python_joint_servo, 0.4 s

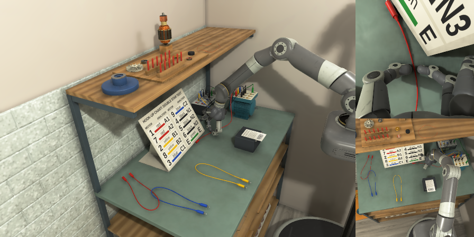R joints 23 64 18 76 -16 39 14, 752 -84 5, 19 18 -96, 80 -60 5, 12, tips 0 -19 157, 30 121 160, 0 16 160, -30 125 157. Torso joints 849. Base. Camera 160 1200 910, 47 -73 -49, -86 -51 -6
arm.servo_j([0.407, 1.119, 0.319, 1.321, -0.271, 0.680, 0.252])
arm.gripper.move(0.012)
arm.move_thumb(0.000, -0.019, 0.157)
arm.move_index(0.030, 0.121, 0.160)
arm.move_middle(0.000, 0.016, 0.160)
arm.move_ring(-0.030, 0.125, 0.157)
torso.move(0.849)
base.move(0.000, 0.000, 0.000)

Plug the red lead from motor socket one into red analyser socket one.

arm.servo_j([0.407, 1.122, 0.318, 1.320, -0.272, 0.677, 0.250])
arm.gripper.move(0.000)
arm.move_thumb(0.000, -0.014, 0.158)
arm.move_index(0.030, 0.124, 0.157)
arm.move_middle(0.000, 0.008, 0.160)
arm.move_ring(-0.030, 0.124, 0.158)
